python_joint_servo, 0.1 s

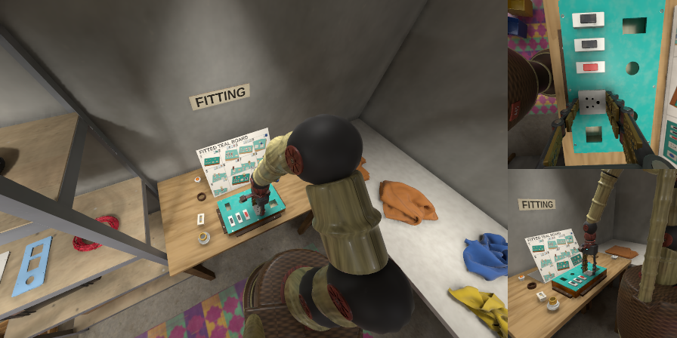R joints -19 4 40 113 0 23 88, 410 131 71, 0 0 -100, 94 34 0, 54. Torso joints 262. Base. Camera 47 186 908, 59 -5 -80, -8 -100 0
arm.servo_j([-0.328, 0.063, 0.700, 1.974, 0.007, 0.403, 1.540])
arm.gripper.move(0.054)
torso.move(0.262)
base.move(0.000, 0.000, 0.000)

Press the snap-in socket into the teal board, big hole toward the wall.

arm.servo_j([-0.328, 0.063, 0.699, 1.974, 0.007, 0.406, 1.541])
arm.gripper.move(0.070)
